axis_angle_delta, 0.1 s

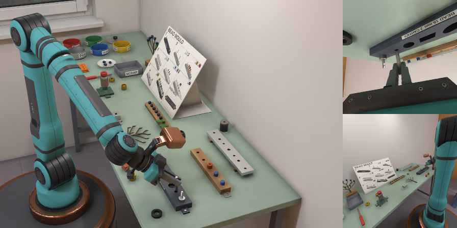R 463 -442 69, 78 -17 -60, 22 98 0, 9. Camera 130 -1571 1050, 23 82 -52, 97 -26 1

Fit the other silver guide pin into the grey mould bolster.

position: 0.0 0.0 -0.3; gripper: 0.0
